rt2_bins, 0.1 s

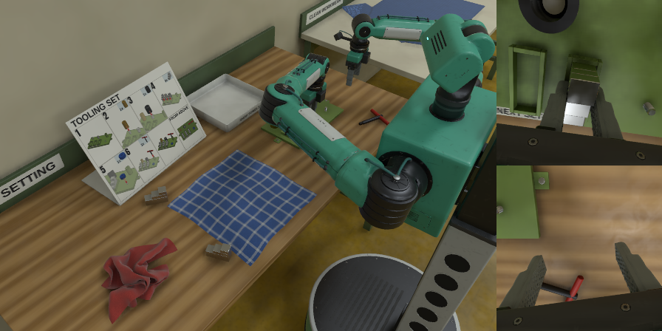R 473 -445 119, 0 0 -100, 11 -99 1, 77. L 534 -236 42, 1 0 -100, -7 -100 0, 25. Base. Camera -62 946 1023, 43 -58 -69, -80 -60 -1

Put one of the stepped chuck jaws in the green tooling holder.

0 128 128 128 128 128 128 78 128 128 127 128 128 128 254 128 128 128
